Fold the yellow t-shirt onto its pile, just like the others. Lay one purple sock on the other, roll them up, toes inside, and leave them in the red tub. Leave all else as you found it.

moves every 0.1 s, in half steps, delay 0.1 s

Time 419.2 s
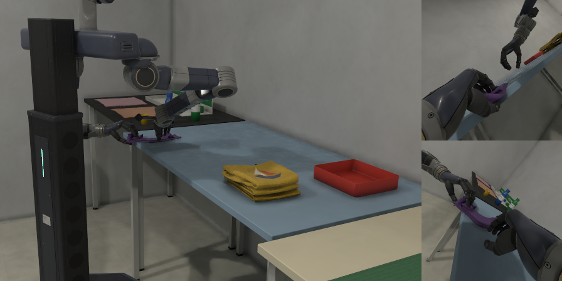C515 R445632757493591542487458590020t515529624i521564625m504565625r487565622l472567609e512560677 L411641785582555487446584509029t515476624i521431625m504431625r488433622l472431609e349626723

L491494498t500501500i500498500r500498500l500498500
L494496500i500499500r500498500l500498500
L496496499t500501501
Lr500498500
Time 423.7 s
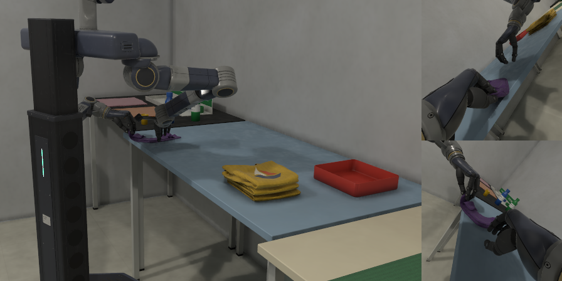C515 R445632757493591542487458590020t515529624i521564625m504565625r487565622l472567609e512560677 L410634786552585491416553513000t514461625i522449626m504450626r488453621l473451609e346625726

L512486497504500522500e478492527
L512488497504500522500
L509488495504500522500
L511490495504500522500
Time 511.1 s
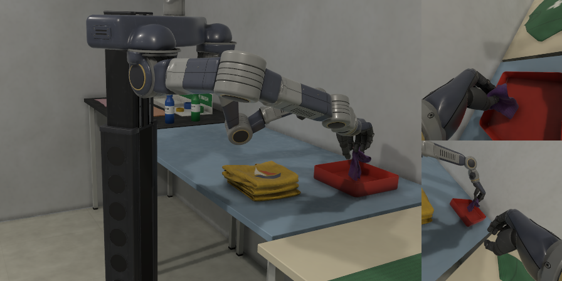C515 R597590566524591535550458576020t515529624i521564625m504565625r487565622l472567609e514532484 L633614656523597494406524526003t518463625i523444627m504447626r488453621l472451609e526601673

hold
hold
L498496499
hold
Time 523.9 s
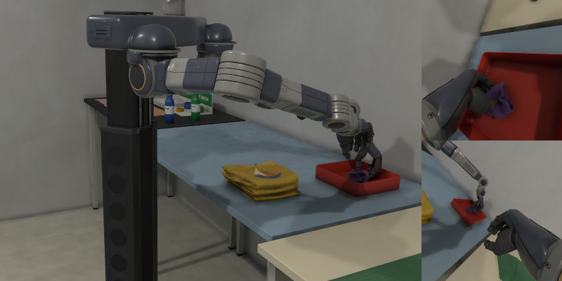C515 R597590566524591535550458576020t515529624i521564625m504565625r487565622l472567609e514531484 L638636654480598505406480526020t515468624i521434625m504433625r487435622l473433609e552572686

L500498500495500483500t500512500r500494500l500493500
L502498499495500483500t500508500l500493500e476512511
L500498500495500483500t501506500
L498498501496500485500
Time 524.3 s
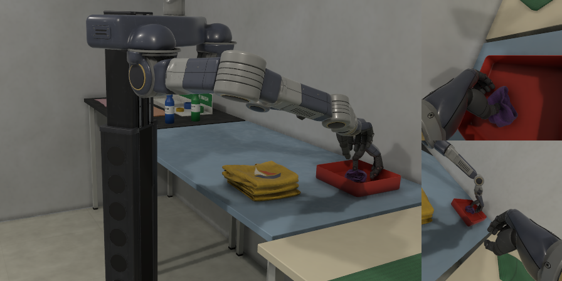C515 R597590566524591535550458576020t515529624i521564625m504565625r487565622l472567609e514531484 L639635654494600502404493527038t515481624i521428625m504428625r487427622l473424609e546575689

L498498499497500490500t501502501l499499500
Lt500500501l499501500
Lt500499501l500502500
Lt500498500l500502500
hold
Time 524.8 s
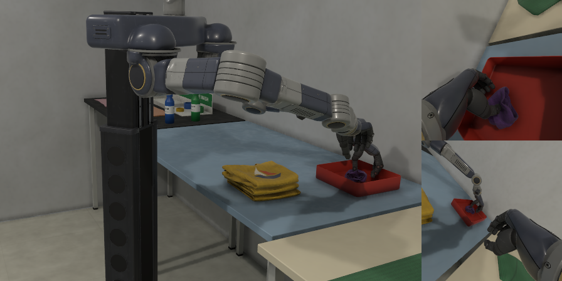C515 R597590566524591535550458576020t515529624i521564625m504565625r487565622l472567609e514531484 L640634654499600500404499527039t515482625i521428625m504428625r487427622l473424609e542577690

Lt501498500
L498498501t501498500
L498496501t501497500
L498496499
L498494499t500497500
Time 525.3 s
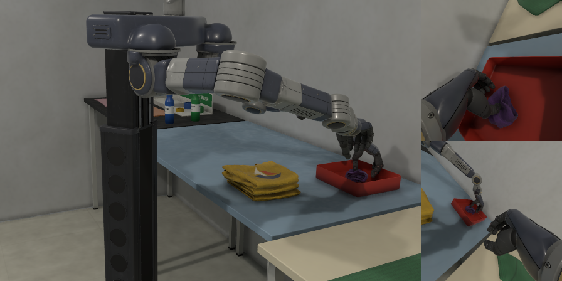C515 R597590566524591535550458576020t515529624i521564625m504565625r487565622l472567609e515531484 L640634654499600500404499527037t515480624i521428625m504428625r487427622l473425609e542577691

L498492499
L498490499
L498488501
L498486501
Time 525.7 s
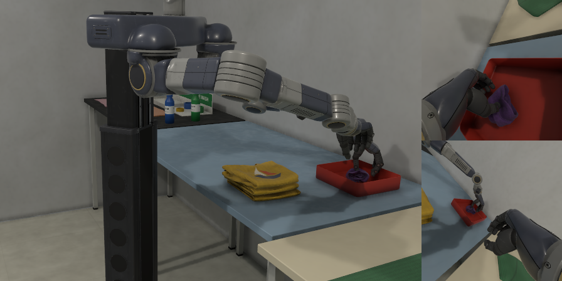C515 R597590566524591535550458576020t515529624i521564625m504565625r487565622l472567609e514531484 L640633654499600500404499527035t515478624i521428625m504428625r487427622l473425609e542577691

L498486499
L499484498t500501500
L499482498
L498484499
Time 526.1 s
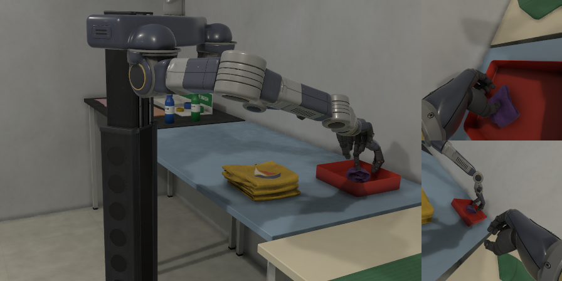C515 R597590566524591535550458576020t515529624i521564625m504565625r487565622l472567609e514531484 L640630654499600500404499527035t515478624i521428625m504428625r487427622l473425609e542576691

L498490499
hold
L498498499
hold
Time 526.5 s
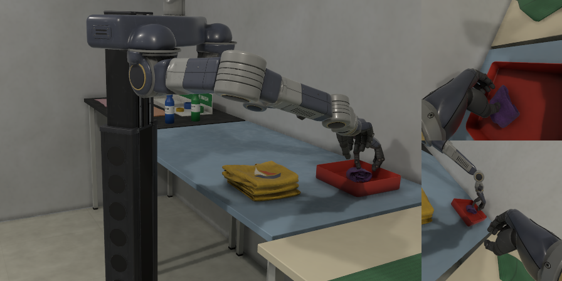C515 R597590566524591535550458576020t515529624i521564625m504565625r487565622l472567609e514531484 L640628654499600500404499527036t515478624i521428625m504428625r487427622l473425609e543575692

hold
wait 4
L498494499
L498490499
L498488499
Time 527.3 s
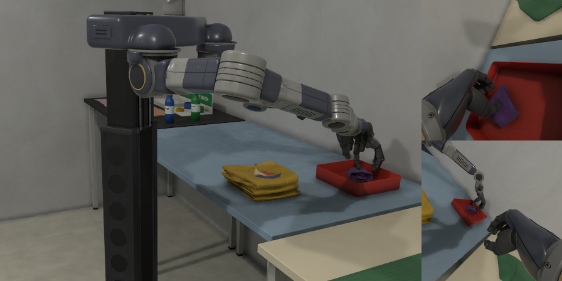C515 R597590566524591535550458576020t515529624i521564625m504565625r487565622l472567609e514531484 L640628654499600500404499527036t515478624i521428625m504428625r487427622l473425609e543575692

L498486499
L498484501
L498482501
L498480499e504486505
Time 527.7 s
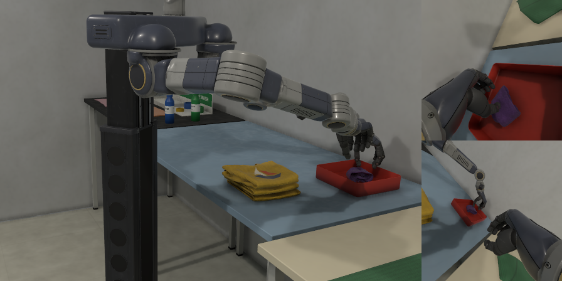C515 R597590566524591535550458576020t515529624i521564625m504565625r487565622l472567609e514531484 L640625654499600500404499527036t515478624i521428625m504428625r487427622l473425609e543574692

L498478499
L498476499
L498476499
L498484501
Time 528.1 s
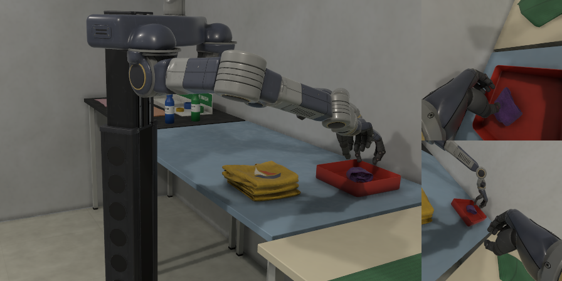C515 R597590566524591535550458576020t515529624i521564625m504565625r487565622l472567609e514531484 L640621654499600500404499527036t515478624i521428625m504428625r487427622l473425609e543572693

hold
hold
L498498499
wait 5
Rt500491500i500508500m500508500r500509500l500509500 L498486499t500509500i500492500m500492500r500492500l500492500
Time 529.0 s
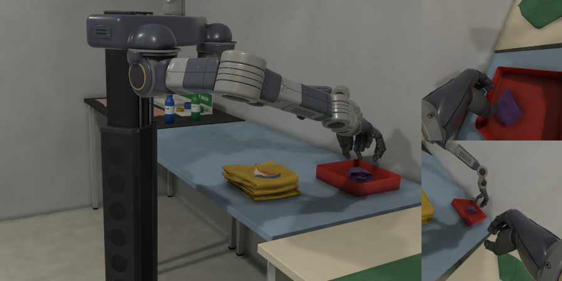C515 R597590566524591535550458576020t515529624i521564625m504565625r487565622l472567609e514531484 L640619654499600500404499527036t515478624i521428625m504428625r487427622l473425609e544571694

R495498497t500483500i500517500m500517500r500517500l500515500 L496476499t500517500i500483500m500483500r501487500l500487500
R495496495t500476500i500524500m500524500r500524500l500523499 L494468500t500524500i500476500m500478501r500479500l500481498
R495494495t500473500i500526500m500526500r501520500l499523496 L492462500t500522500i500478500m500474500r500477500l500481494
R495494495t500474498i500523499m500523500r500525500l500521493 L490456501t500518499i500486500m500481500r500482499
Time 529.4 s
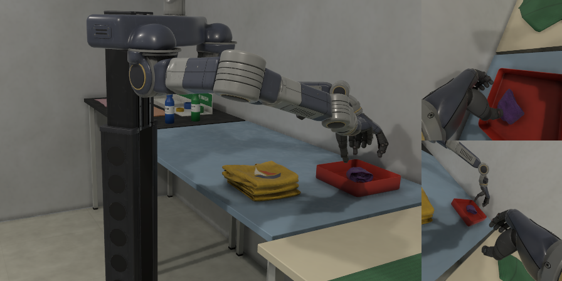C515 R597590566524591535550458576059t515510625i521584626m504584626r487585622l472587609e514531484 L639614654499600500404500527075t515498625i521407626m504409626r488410622l472408608e544570694

R495496495t500482498m500518499r500519499l500514494 L486456502t500511498l500491496e499478513
R495496495 L484456502i500495499r500494499e497478513
R493494496i500504499r500504499 L482458503e495482512
R493492496t500499500m500501500 L476460505l500499499e491484513
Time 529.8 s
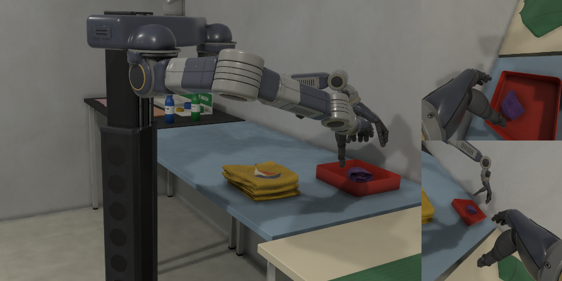C515 R596589565524591535550458576096t515488623i521603625m504606625r487606621l472604602e513531483 L637605655500600500404500527096t515512623i521396625m504394626r487395621l472396603e543565697

R492494494 L473460508e487486514
R492494494i500501500 L468458511e482486516
R494494493 L461460511e478488517
R494494493 L456462512e472490518
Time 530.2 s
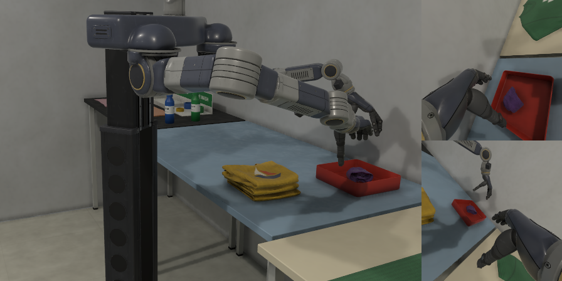C515 R595588564524591535550458576096t515488623i521606624m504606625r487607621l472604602e512530482 L631596657500600500404500527096t515513623i521396625m504394626r487393621l472396602e539562701

R492494494 L452464513e468490519
R492494494 L449466516e462492521
R492494494 L445470518e460494520
R494494493 L445474518
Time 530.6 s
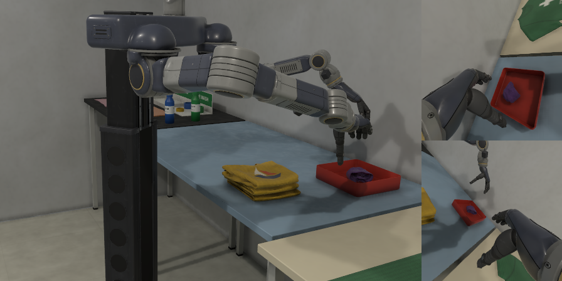C515 R595587562524591535550458576096t515488623i521606624m504606625r487607621l472604602e511529482 L620589661500600500404500527096t515513623i521396625m504394626r487393621l472396602e531560705

R494494493 L445476519
R495496495 L447482517
R495496495 L447486517
R495496495 L452488515e457500510
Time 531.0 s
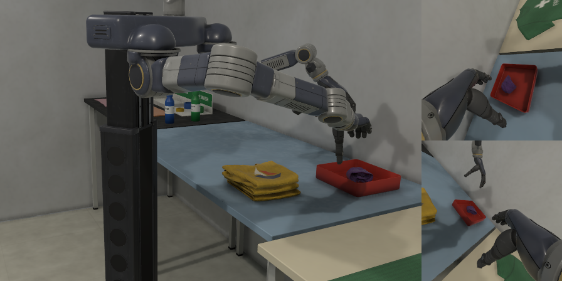C515 R594586562524591535550458576096t515488623i521606624m504606625r487607621l472604602e510528481 L608584665500600500404500527096t515513623i521396625m504394626r487393621l472396602e521560709

R495496495 L456492514
R495496497 L461494511
R497496497 L469496509
L483498505
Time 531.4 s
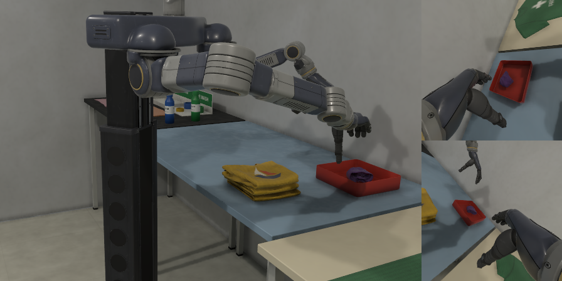C515 R593586561524591535550458576096t515488623i521606624m504606625r487607621l472604602e509528480 L599583668500600500404500527096t515513623i521396625m504394626r487393621l472396602e512561710

hold
hold
hold
hold
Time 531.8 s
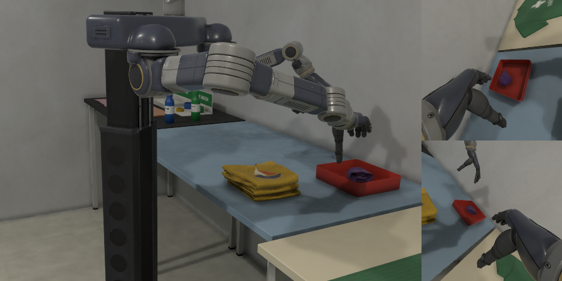C515 R593585561524591535550458576096t515488623i521606624m504606625r487607621l472604602e509528480 L598583668499600500404499527096t515513623i521396625m504394626r487393621l472396602e510562710

R496498499
R493498498
hold
hold
hold
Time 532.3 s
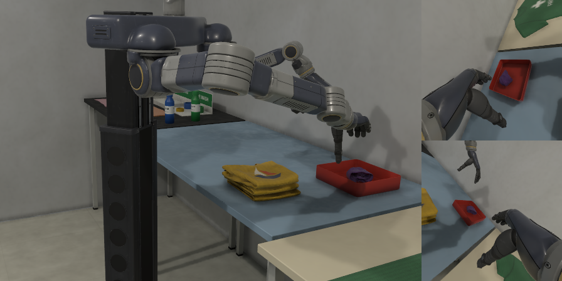C515 R593585561524591535550458576096t515488623i521606624m504606625r487607621l472604602e509528480 L598583668499600500404499527096t515513623i521396625m504394626r487393621l472396602e510562710

hold
hold
hold
hold
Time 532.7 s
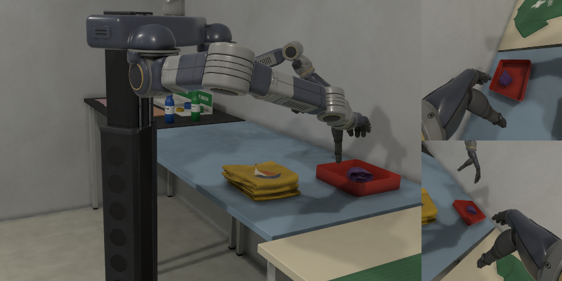C515 R593585561524591535550458576096t515488623i521606624m504606625r487607621l472604602e509528480 L598583668499600500404499527096t515513623i521396625m504394626r487393621l472396602e510562710

hold
hold
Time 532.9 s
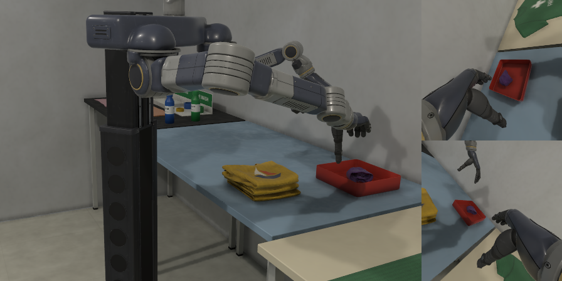C515 R593585561524591535550458576096t515488623i521606624m504606625r487607621l472604602e509528480 L598583668499600500404499527096t515513623i521396625m504394626r487393621l472396602e510562710

hold
hold
hold
hold
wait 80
done
